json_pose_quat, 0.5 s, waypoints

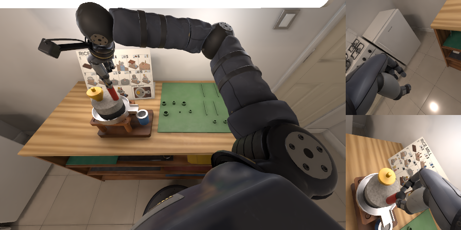R 558 -39 284, 0 2 -100, 98 19 1, 9, tips 15 30 124, 15 64 125, 7 45 63, -10 42 56, -22 42 51. L 300 501 199, 0 -1 -100, -88 -48 0, 10, tips 15 -29 124, 15 -64 126, 7 -44 74, -10 -40 66, -21 -40 60. Base. Head -34 52. Camera 113 -42 552, 52 -35 -78, -56 -83 0
{"right": {"position": [0.558, -0.039, 0.284], "rotation": [0.005, -0.638, -0.770, -0.009], "gripper": 0.009, "thumb": [0.015, 0.030, 0.124], "index": [0.015, 0.064, 0.125], "middle": [0.007, 0.045, 0.063], "ring": [-0.010, 0.042, 0.056], "little": [-0.022, 0.042, 0.051]}, "left": {"position": [0.300, 0.501, 0.199], "rotation": [0.002, 0.859, -0.512, 0.003], "gripper": 0.010, "thumb": [0.015, -0.029, 0.124], "index": [0.015, -0.064, 0.126], "middle": [0.007, -0.044, 0.074], "ring": [-0.010, -0.040, 0.066], "little": [-0.021, -0.040, 0.060]}, "base": [0.000, 0.000, 0.000], "head": [-0.589, 0.900]}

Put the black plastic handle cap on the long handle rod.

{"right": {"position": [0.558, -0.039, 0.283], "gripper": 0.016, "thumb": [0.015, 0.027, 0.124], "index": [0.015, 0.070, 0.125], "ring": [-0.009, 0.042, 0.055]}, "left": {"position": [0.300, 0.500, 0.199], "index": [0.016, -0.064, 0.126], "little": [-0.021, -0.040, 0.059]}}
